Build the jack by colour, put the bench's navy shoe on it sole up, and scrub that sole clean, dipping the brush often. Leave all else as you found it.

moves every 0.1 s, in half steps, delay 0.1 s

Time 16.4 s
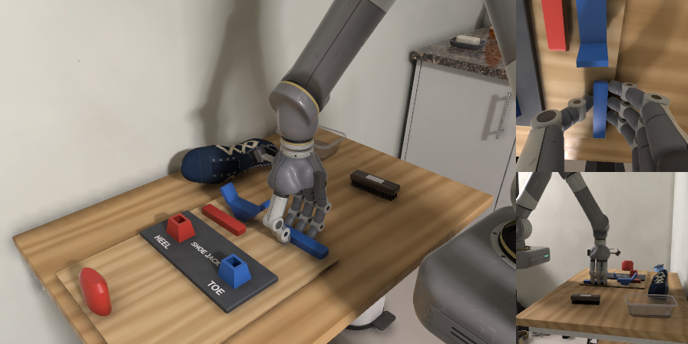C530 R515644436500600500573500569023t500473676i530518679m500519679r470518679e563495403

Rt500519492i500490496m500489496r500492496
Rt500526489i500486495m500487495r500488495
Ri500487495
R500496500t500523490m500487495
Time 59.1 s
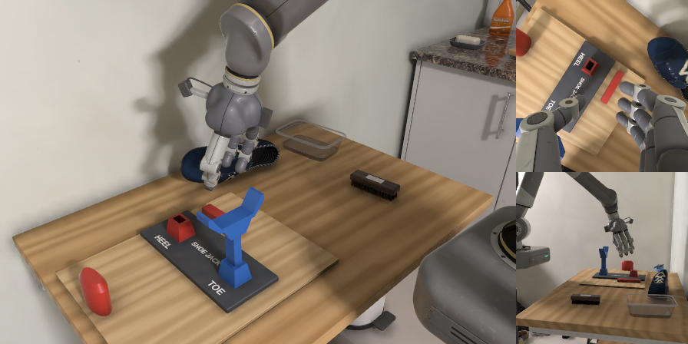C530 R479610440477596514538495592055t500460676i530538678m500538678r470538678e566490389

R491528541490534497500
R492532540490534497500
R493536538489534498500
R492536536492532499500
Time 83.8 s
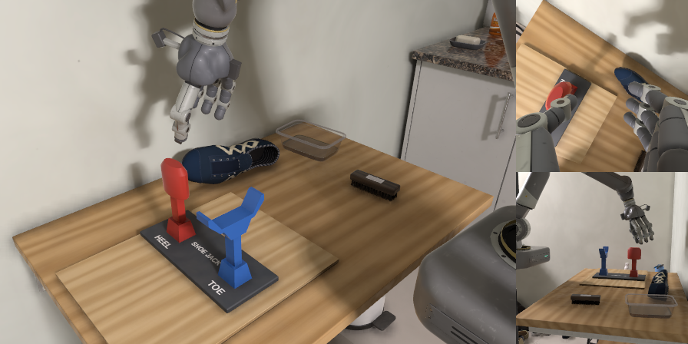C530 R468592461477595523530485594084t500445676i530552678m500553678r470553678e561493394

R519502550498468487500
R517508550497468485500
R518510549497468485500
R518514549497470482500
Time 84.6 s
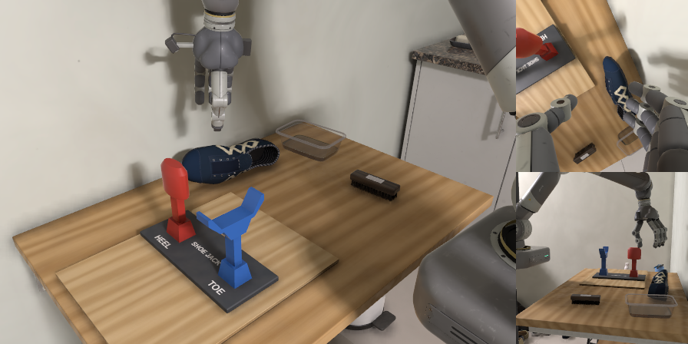C530 R476597482492599509480490597084t500445676i530552678m500553678r470553678e552505414

R515524544495472479500
R513526542495472479500
R513528542493472478500
R513528542493474478500
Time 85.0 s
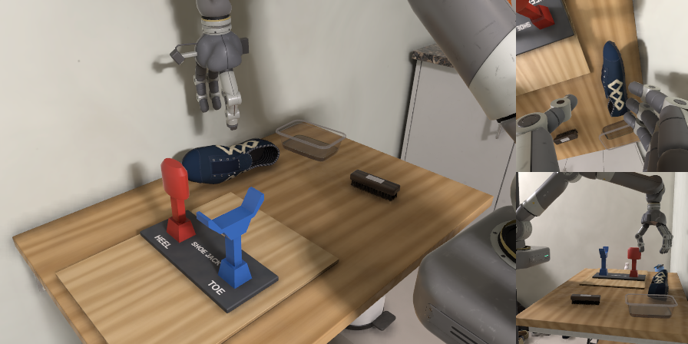C530 R479602492507600504458499591084t500445676i530552678m500553678r470553678e544517423

R512530543493474478500
R512530541493474478500
R513530538495474479500
R509526533496478481500
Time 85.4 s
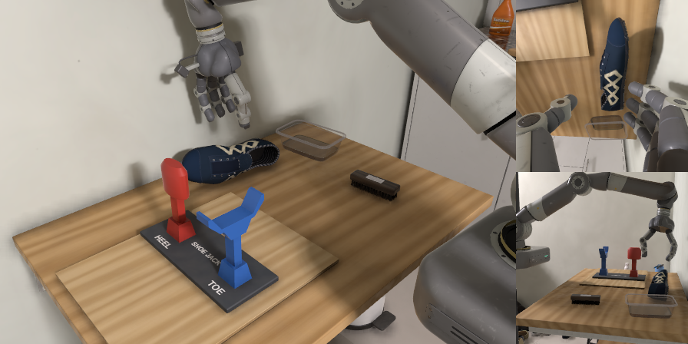C530 R482609501523597502442512580084t500445676i530552678m500553678r470553678e535534431

R509520526497484485500
R506514515497490490500
hold
hold
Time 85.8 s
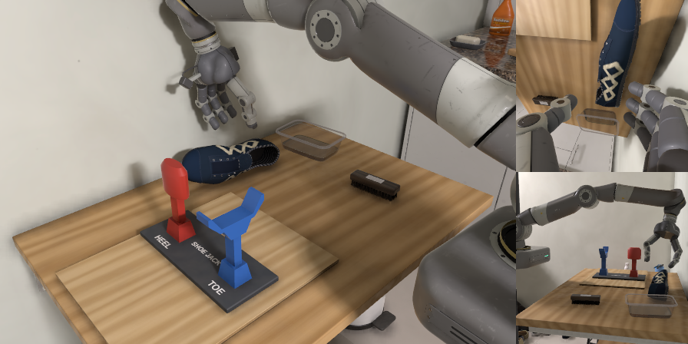C530 R484612506532595502435521573084t500445676i530552678m500553678r470553678e531544434

R500498500
hold
hold
R490524497505498504500t500505500i500495500m500495500r500495500
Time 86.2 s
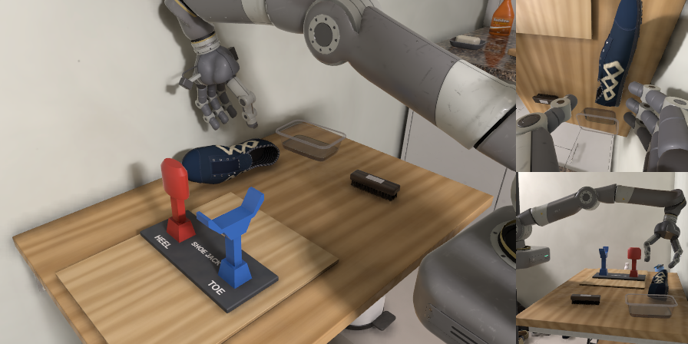C530 R484612506532595502435520573084t500445676i530552678m500553678r470553678e531544434

R481550494508496507500
R480568490506496508500t500505500i500495500m500495500r500495500
R484574492506498508500t500505500i500495500m500495500r500495500
R492568493505498506500t500505500i500495500m500495500r500495500
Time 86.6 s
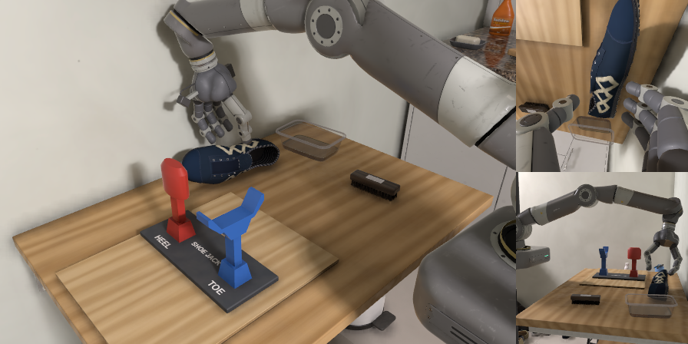C530 R480626504528596507433514573074t500450676i530547678m500547678r470547678e532541432

R498560494t500505500i500500501m500495500r500495500
R502548496t500505500i500502500m500499500r500495500
R503536498t500505500m500501500r500495500
R502522499t500501500i500499500m500499500r500499500
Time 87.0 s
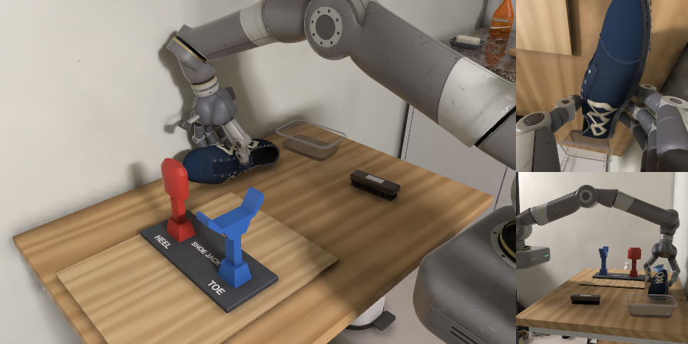C530 R480636503527596508432512572067t500454676i530547678m500544678r470542678e531542433

R500516500t500510498i500494499m500495499r500496499
R498514501t500520497i500489499m500489499r500491499
R500506500t500527494i500486498m500487498r500487498
Ri500490499r500487498
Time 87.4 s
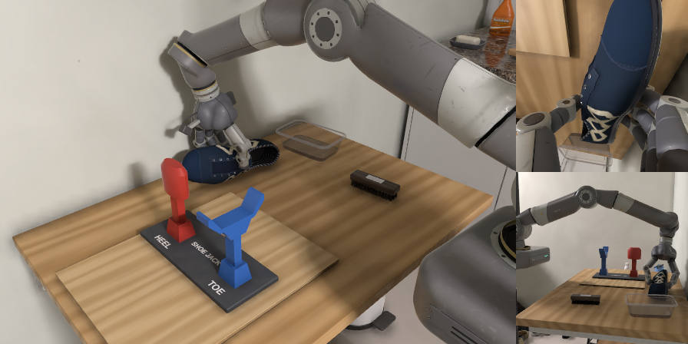C530 R480638503526596509432512572061t500457675i530542678m500541678r470541678e531543433

Rt500526493i500488498m500486498r500485497
Ri500488498m500486498r500485497
hold
hold
R500476500501500502500
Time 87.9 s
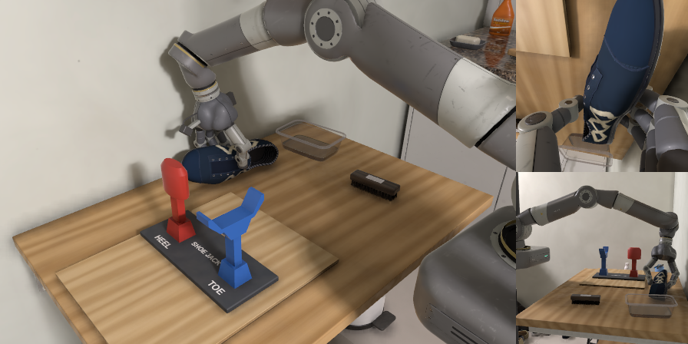C530 R480638503526596508432512572055t500460675i530539677m500539678r470539677e531543433

R499448496502498503500
R499416486508494507500
R500404473512490513500
R497404465514486519500
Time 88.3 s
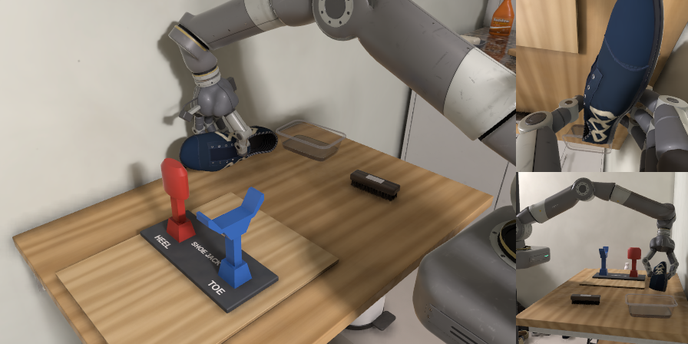C530 R480623500520597515428504570055t500460675i530539677m500539678r470539677e537527427

R499410461515482521500e565392447
R499418458517480520500e570400444
R500420456519480523500
R500428453518480524500
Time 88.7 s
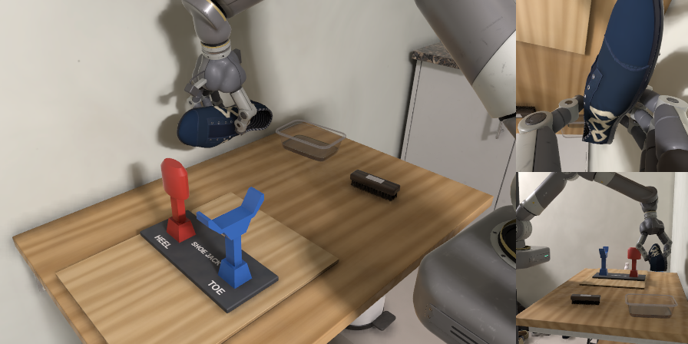C530 R479605492501596529420483558055t500460675i530539677m500539678r470539677e552505414

R500438453518480524500
R500450456519480523500
R499456454519480523500
R499460454519480526500
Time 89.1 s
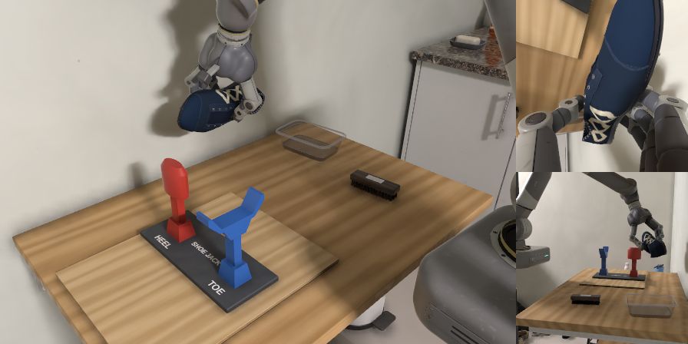C530 R478593482478588541417461540055t500460675i530539677m500539678r470539677e567492400

R500464456519480526500
R501468457519480523500
R498470457519480523500
R498476460517480523500
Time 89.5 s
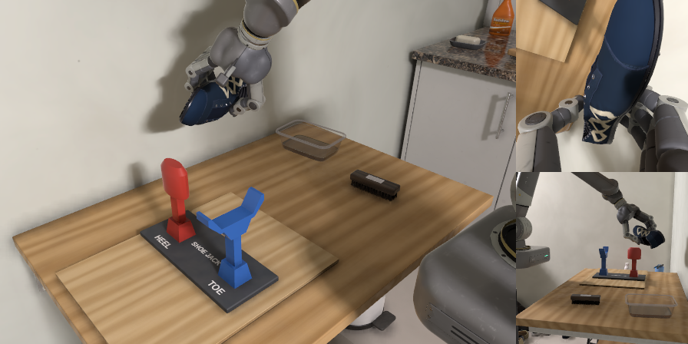C530 R478586472456575549422441521055t500460675i530539677m500539678r470539677e579486388

R500480466513484521500
R499482471510486517500
R497484465509482519500
R497482458508478524500
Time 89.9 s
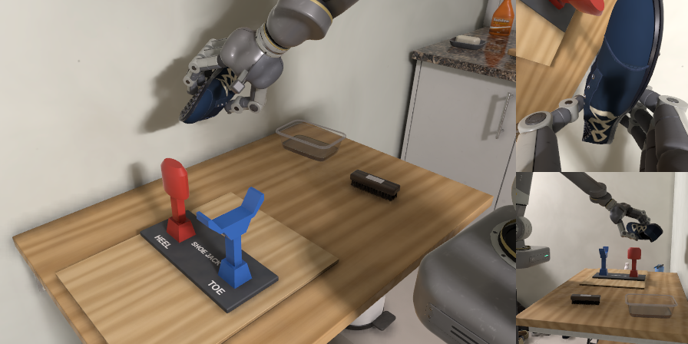C530 R477581464439563548430429505055t500460675i530539677m500539678r470539677e585484381

R497480458503476528500
R495484456497474527500
R494490458492472526500
R493490460490472524500
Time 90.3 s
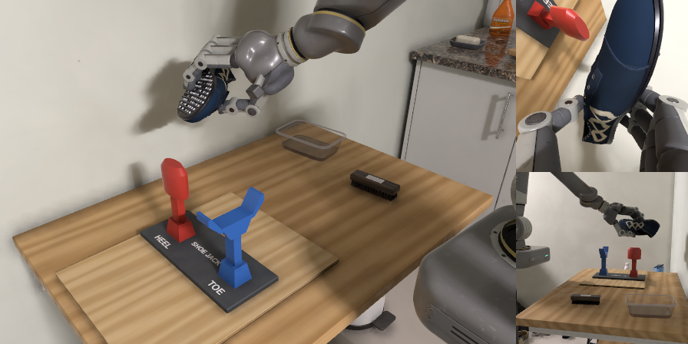C530 R476577455419549534446416494055t500460675i530539677m500539678r470539677e589483378

R496490464489472523500
R494494462488472524500
R494498465489472525500
R492502466489472525500e462510540
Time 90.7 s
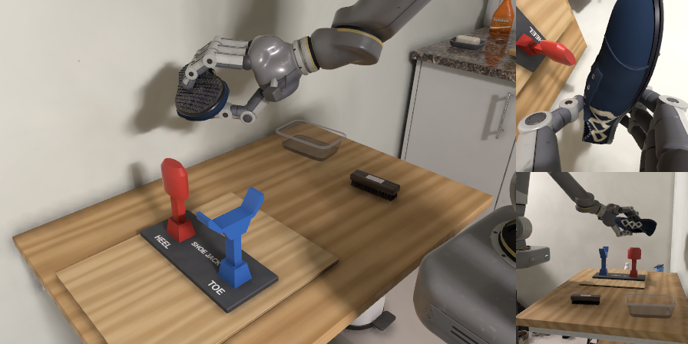C530 R474575445407535512464407492055t500460675i530539677m500539678r470539677e587484383

R492510466489472525500
R492520461489472525500
R494530462489474525500t500522495i500489498r500487498
R497538458490474524500
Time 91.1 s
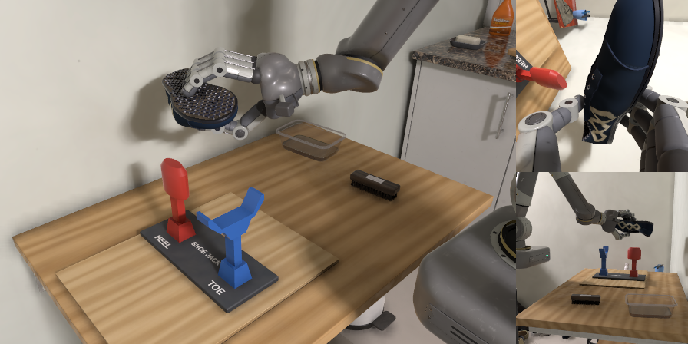C530 R473579436402517490484402494055t500460675i530539677m500539678r470539677e576488395

R497544455490472524500
R500548456490472524500
R502546462491478521500
R502536469492484516500
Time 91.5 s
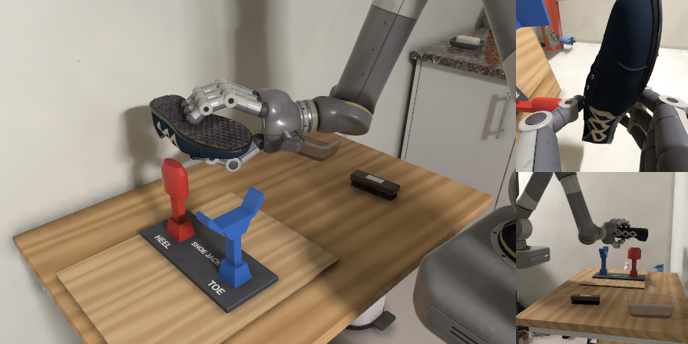C530 R473589427404499471501400500055t500460675i530539677m500539678r470538678e563499414

R501522477495488511500
hold
hold
hold
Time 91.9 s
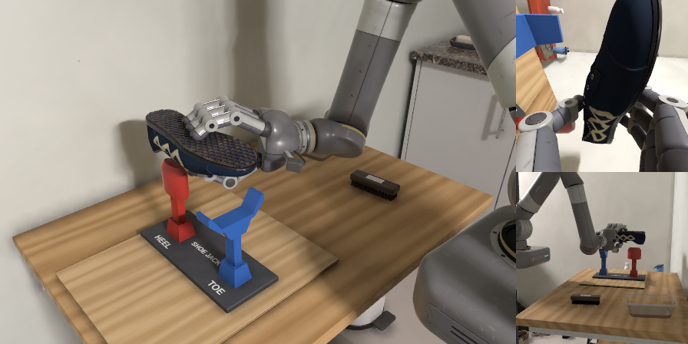C530 R473591423406494467506400502055t500460675i530539677m500539678r470538678e561503420

R502502499
R503518498501500502500
R503534498502498506500
R502542499
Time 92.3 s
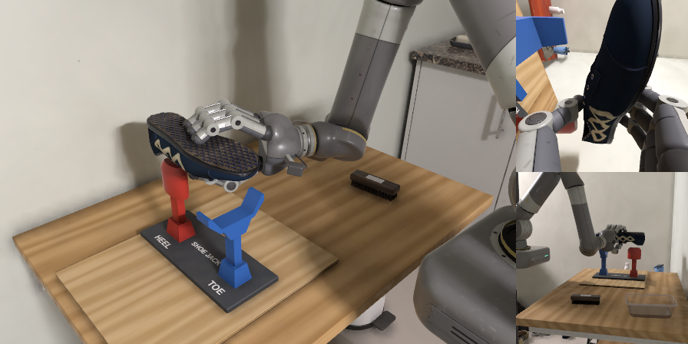C530 R473595423406492466508400501055t500460675i530539677m500539678r470538678e559507423

R502542499
R502540499e475534523
R500542500
R500538500
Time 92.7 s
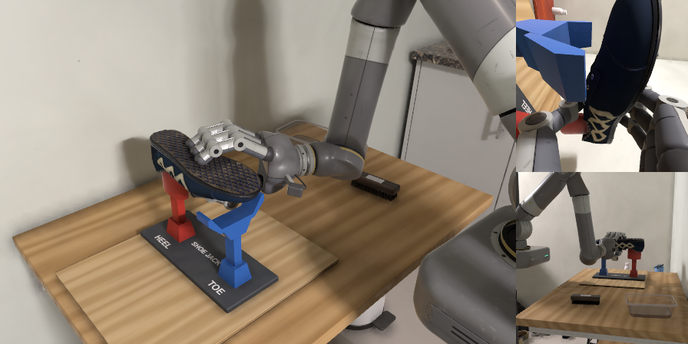C530 R473605423407491465509400501055t500460675i530539677m500539678r470538678e553515429

R500532500
R500526500
R500520500
R501510502
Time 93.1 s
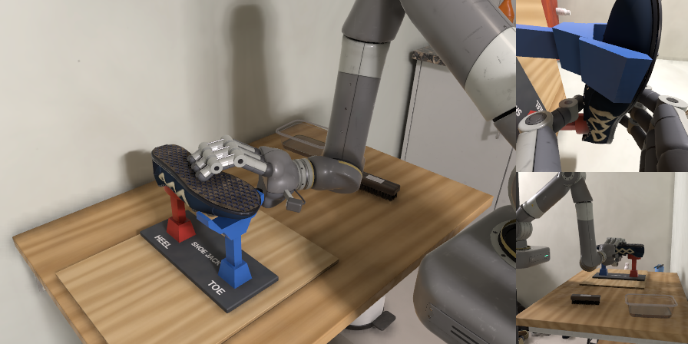C530 R473611423406491466509400501055t500460675i530539677m500539678r470538678e551520433

hold
R502502499
hold
R500500500
hold
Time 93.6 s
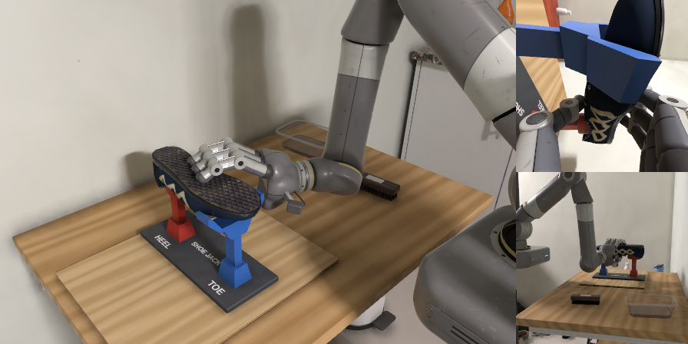C530 R473611423406492466508400501055t500461675i530539677m500539678r470539678e551520433

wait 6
Rt500520496r500488498
R500500500t500510498i500495499m500494499r500494499
Rt500500499i500501500m500501500r500501500
Rt500499500i500502500m500502500r500502500
Rt500498500i500502500m500502500r500502500
Rt500497500i500503500m500503500r500503500
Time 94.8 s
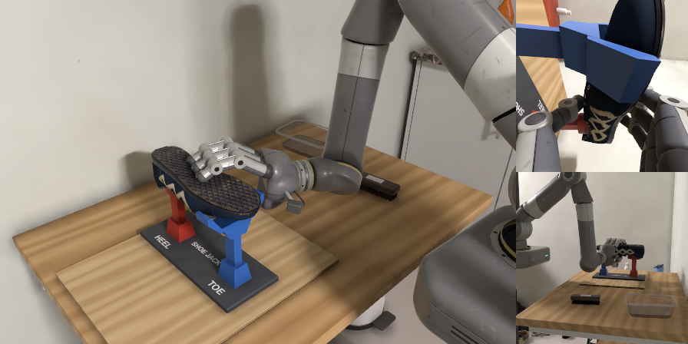C530 R473611423406492466508400501060t500458675i530542678m500541678r470541678e551520433

Rt500491500i500508500m500508500r500508500
Rt500485500i500513500m500513500r500512500
Rt500488500i500509500m500509500r500509500
Rt500494500i500504500
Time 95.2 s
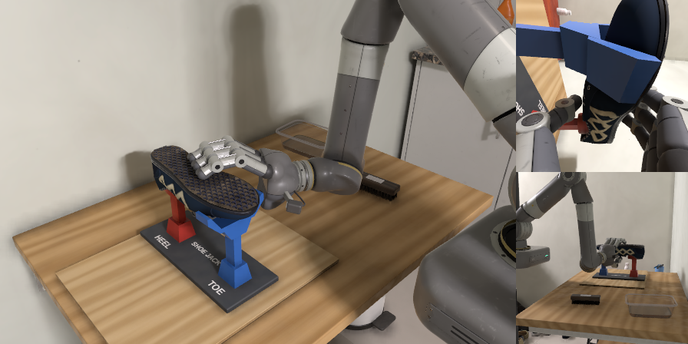C530 R473611423406492466508400501080t500448675i530552678m500551678r470550678e551520433

hold
hold
R530500510t500504500i500495500m500495500r500496500
R563500521t500506500i500497500m500497500r500497500
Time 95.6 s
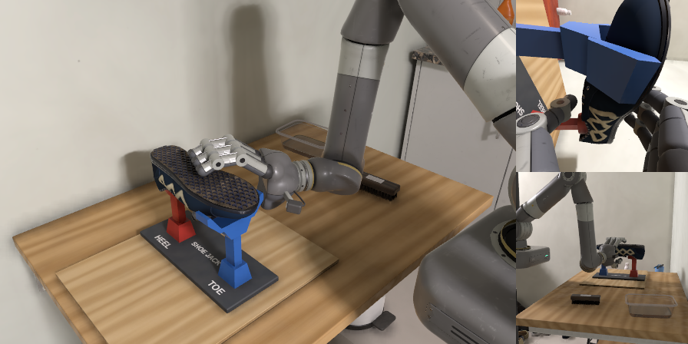C530 R475611424406492466508400501084t500445675i530552678m500552678r470552678e552520434

R585496532t500504500i500497500m500497500r500497500
R592490537t500507500i500496500m500497500r500497500
R579478551499506498500t500513499i500492500m500492500r500493500e549478506
R560470565498512494500t500499500i500499500m500499500r500499500e545468490
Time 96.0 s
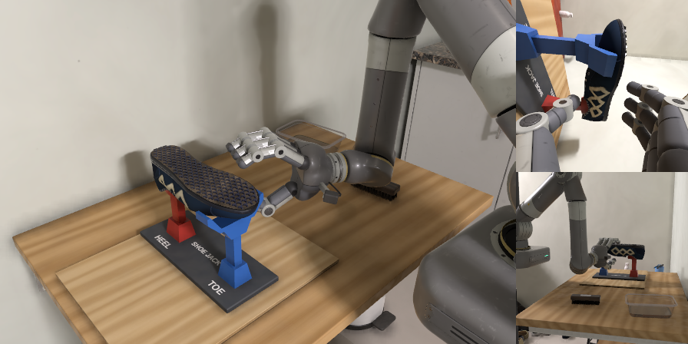C530 R494609433406492468508400501071t500453675i530547678m500547678r470547678e563517437

R533488580495520489500e532476494
R515514595494526485500e517494503
R507528604494530485500e508502504
R505528602494532485500e503500500
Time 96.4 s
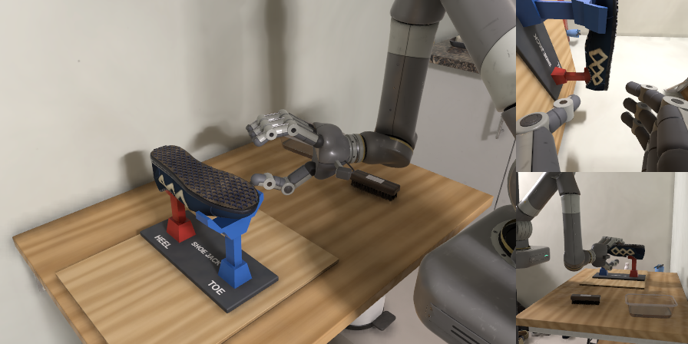C530 R499610453401501485498400505075t500450675i530548678m500548678r470548678e568514437

R505526598493532483500e498494494
R504524594493534480500e493490488
R505522588493534480500e489486481
R506516580493534480500
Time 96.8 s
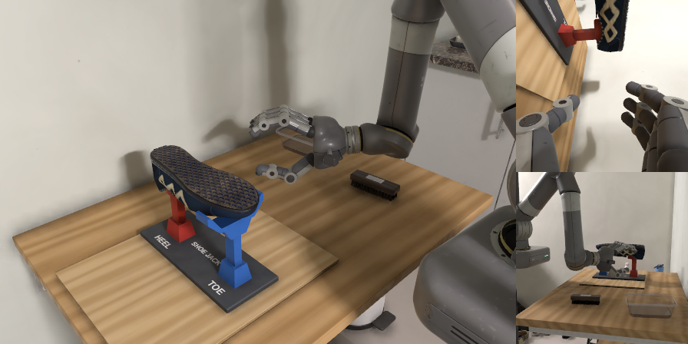C530 R500616474401514509487402512075t500449675i530548678m500548678r470548678e567513435

R507514574493534480500
R506514565494534482500
R502512558494536482500
R501512549493536480500
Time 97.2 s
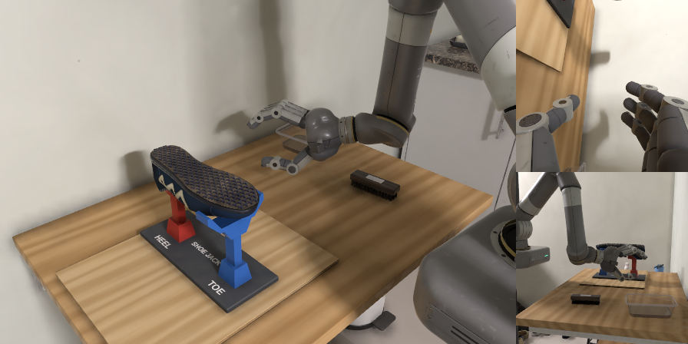C530 R502619490409528532478405522075t500449675i530548678m500548678r470548678e564509429

R497510540493534480500
R495510531493534480500
R492508523493534480500
R492508516493536480500
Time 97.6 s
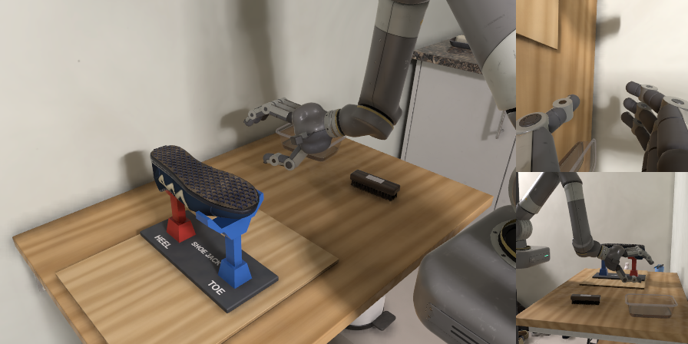C530 R502622498425542550472410533075t500449675i530548678m500548678r470548678e559504420

R495508511491536481500e469482441
R500508507490534483500e472486444
R509508506488534487500e479488454
R518506507484534492500e486488461
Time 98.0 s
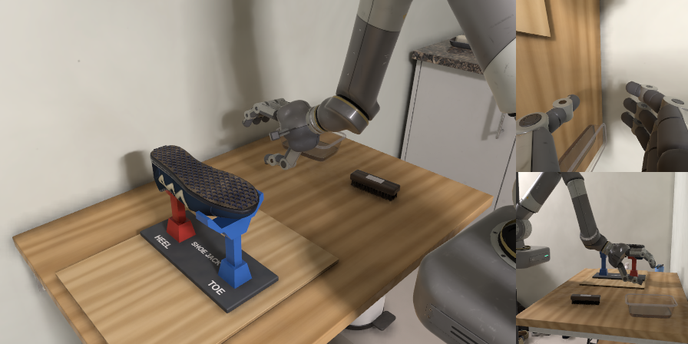C530 R503624501445554563473417548075t500449675i530548678m500548678r470548678e554501409

R529506506481534494500e496488471
R538506504479532498500e505488479
R545506504480532503500e513488488
R552504507478532504500e522488493
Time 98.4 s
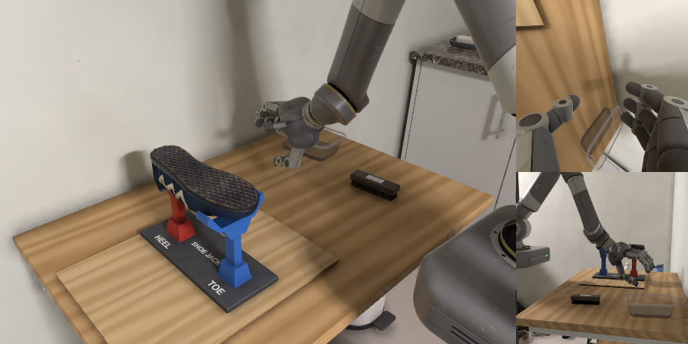C530 R511626502462565566486425565076t500449675i530548678m500548678r470548678e555499405

R557504503476530505500e528486497
R557502500478530507500e530484500
R558502498479530505500
R559500496479530505500
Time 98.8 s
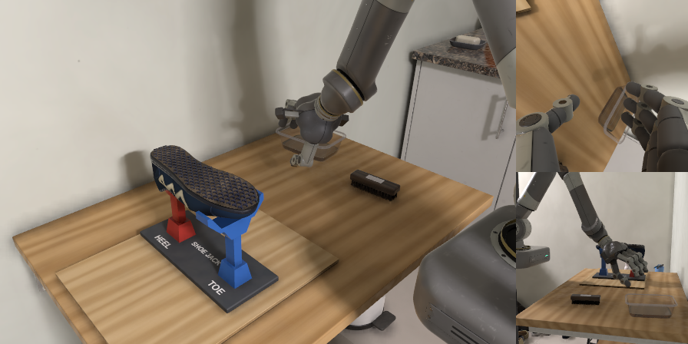C530 R524627502473574562506438578076t500449675i530548678m500548678r470548678e561495405

R561500495478530507500
R561500492478530507500
R563498488476528505500
R561494482476528505500
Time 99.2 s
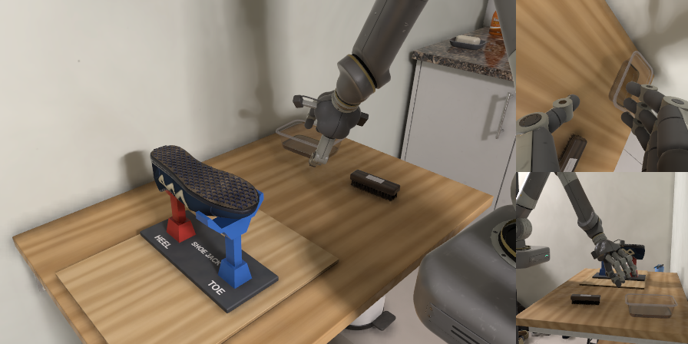C530 R538627500482583553527452584076t500449675i530548678m500548678r470548678e571492405

R562492480478530507500
R561490475478530507500
R560488471476530505500
R561484468476530505500
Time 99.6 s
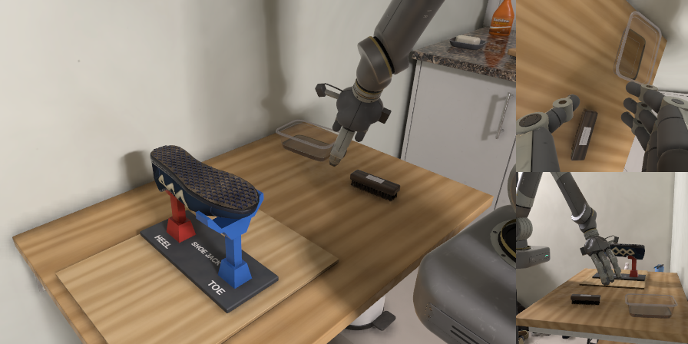C530 R552625494489590541549469581076t500449675i530548678m500548678r470548678e580489402

R558482468479528505500
R555484467479526505500
R546488471482522503500
R532490479487516502500
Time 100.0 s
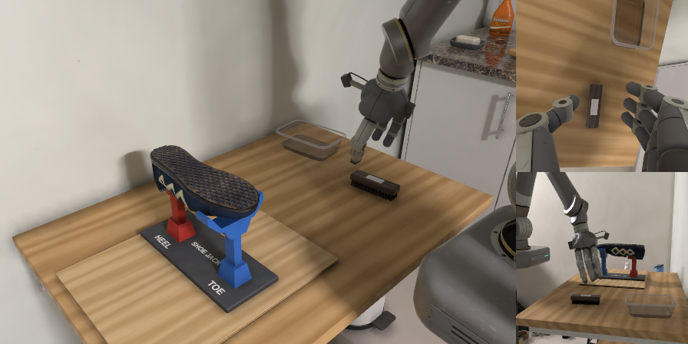C530 R563621487492595530565482574076t500449675i530548678m500548678r470548678e585487397

R517494490493508500500
hold
hold
R498500501500500500500
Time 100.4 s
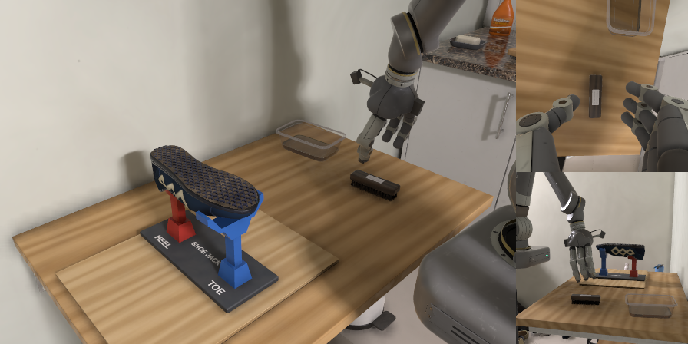C530 R566621486493596527568485572076t500449675i530548678m500548678r470548678e586486397

hold
R500500500
R500502500497500500500t500504500i500496500m500496500r500496500
R498516501488500497500t500505500i500495500m500495500r500495500
R498532504475500493500m500495500r500495500
